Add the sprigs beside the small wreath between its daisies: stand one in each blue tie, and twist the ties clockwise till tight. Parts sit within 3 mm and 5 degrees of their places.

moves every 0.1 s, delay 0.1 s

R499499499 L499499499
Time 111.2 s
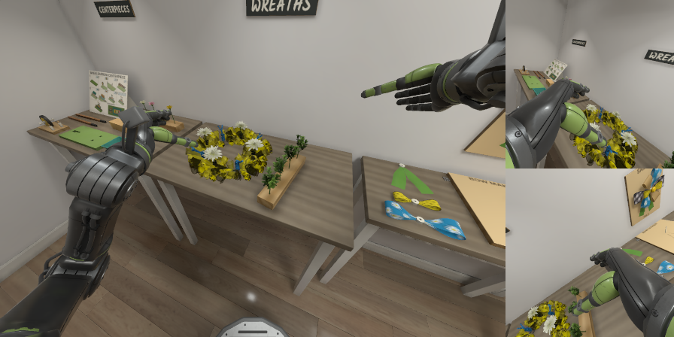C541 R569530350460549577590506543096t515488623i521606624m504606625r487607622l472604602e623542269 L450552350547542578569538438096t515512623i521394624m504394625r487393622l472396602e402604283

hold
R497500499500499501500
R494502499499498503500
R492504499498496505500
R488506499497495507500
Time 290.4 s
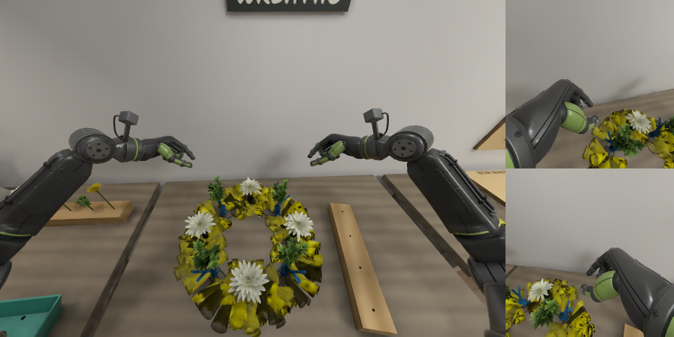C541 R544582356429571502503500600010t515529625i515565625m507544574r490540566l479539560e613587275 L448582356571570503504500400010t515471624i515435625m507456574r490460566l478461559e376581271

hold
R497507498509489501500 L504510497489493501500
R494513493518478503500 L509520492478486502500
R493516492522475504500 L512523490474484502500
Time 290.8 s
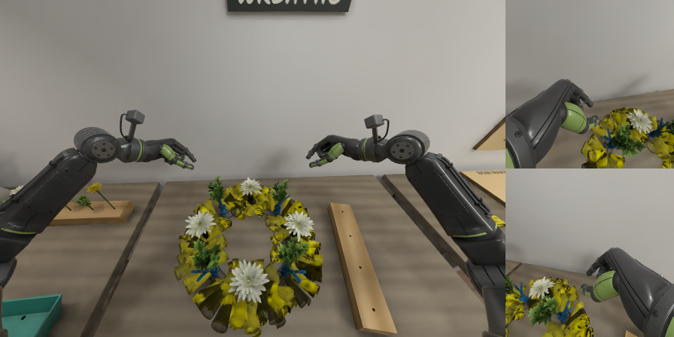C541 R543584356429570500491491599010t515529625i515565625m507544574r490540566l479539560e613588274 L449586355570571499511488401010t515471624i515435625m507456574r490460566l478461559e377581272

R493516493522475504500 L511524491473484502500
R492517494522474503500 L510525492473484503500
R492516494522474503500 L511525493473484503500
R491516494522474504500 L511523493474484503500
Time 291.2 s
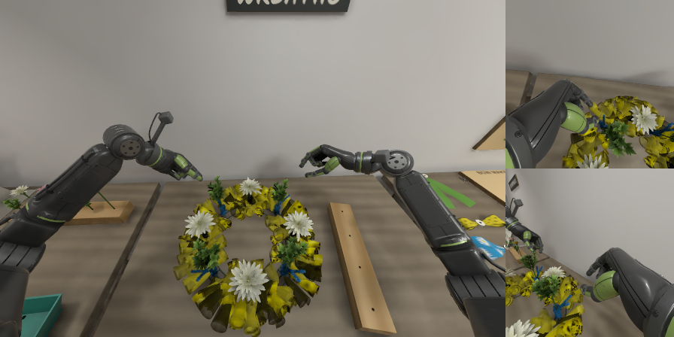C541 R539592353425566493457460581010t515529625i515565625m507544574r490540566l479539560e608598271 L454597352569571487534452419010t515471624i515435625m507456574r490460566l478461559e382581281

R491516494522474503500 L511521494476485502500
R491515494523474503500 L509516495482489502500
R491515494523474503500 L506510497488493501500
R490515494522474503500 L502504498
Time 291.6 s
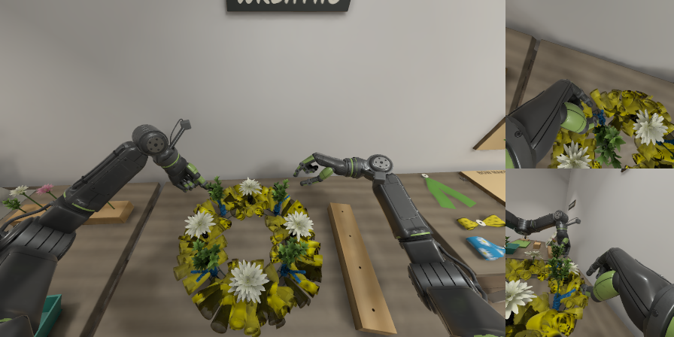C541 R535599350425565486436435542010t515529625i515565625m507544574r490540566l479539560e596605278 L458605349571567479550431447010t515471624i515435625m507456574r490460566l478461559e390582289

R490515495521475503500 L500501498498499500500
R491513497518479502500
R493509497514484502500
R497504498508490501500
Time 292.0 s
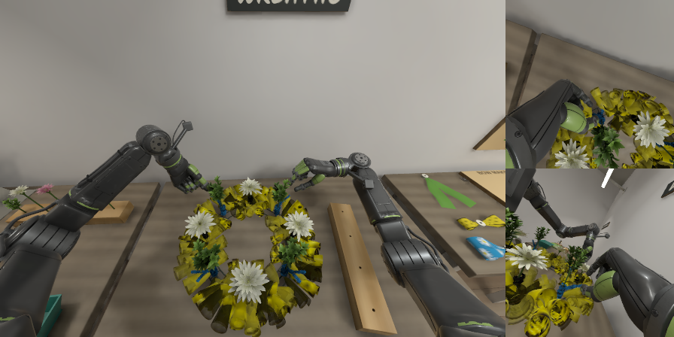C541 R531605349428566479433426498010t515529625i515565625m507544574r490540566l479539560e586603289 L459606349571567478551429450010t515471624i515435625m507456574r490460566l478461559e392583290

hold
R500499499501500499500
hold
hold
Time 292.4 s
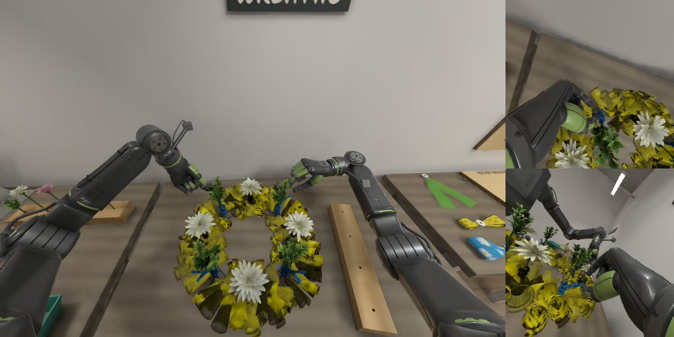C541 R531606348429567479433426491010t515529625i515565625m507544574r490540566l479539560e583601292 L459606349571567478550430450010t515471624i515435625m507456574r490460566l478461559e392583290

R500499499500500500500
R499501498t500506500i500495500 L501500499t500495500i500504500
R492509497499499500500 L508507498
R485518495499498499500t500506500i500495500 L514513496501499500500i500505500
R486517493499499499500t500506500i501495500 L513513495t500496500i500505500
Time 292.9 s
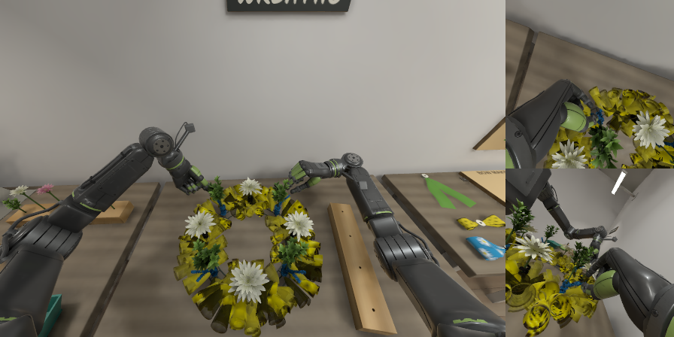C541 R528609348429567477433426491003t515533625i515561626m507544574r490540566l479539560e583602292 L461609349571567478550430450005t515467624i516438625m507456574r490460566l478461559e392583290

R491511492t500506500i501495500 L509509494t500496500i501505500
R496506494t500506500i501495500 L505506494t500496500i501505500
R498503496t500501499i500495500 L503503495t500496500i501505500
Ri500495500 Lt500496500i500505500
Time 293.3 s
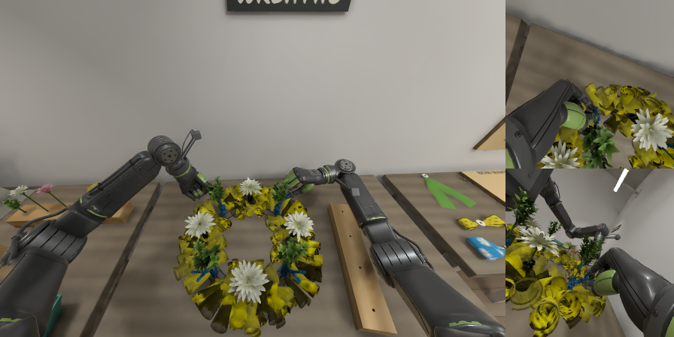C541 R525614345430567477433427491000t514539625i516555626m507544574r490540566l479539560e581605290 L464613347571567479551430450000t515463624i516444626m507456574r490460566l478461559e393586289

R499499498498502499500t501506498i500496498r500500499l500500499 L500500499502503499500t500496500
R499499499485515495500t501509498i501495497m500500497r500500497l500500497 L500500499515515495500t500498500i500502500
R500500499471528491500t501507499i500499499 L501499499529527491500t500496498i501505498m500500499r500500499l501500499
R501500498465534489500t501507499i501498499m500500497r500500497 L501499499535533490500i501504498m500500497r500500497l501500498
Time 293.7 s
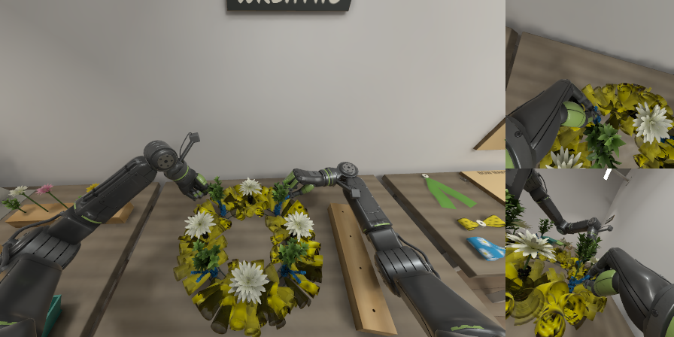C541 R525615345430568477429431513000t514541624i517552625m507544572r490540564l479539558e583608286 L464613346572566478538437433000t515460625i516446626m507456574r490460566l478461559e391588286

R500499499464534489500m500500497r500501498l500501498e532503468 L501499499536533489500t500494498i501507498e481508469
R499499499466533490500i501494498m500500497r500501498 L500499500534531489500t501493498i501507498m500500497r500500497l500500497
R499499499469531491500t502506498i501493497m500500497r500501498l500501498 L500499500532529490500i501508498m500500497r500500497
R499499499471529491500t502507498r500501498l500501498 L501499500531528491500t501492498i501508497m500500497l500500498
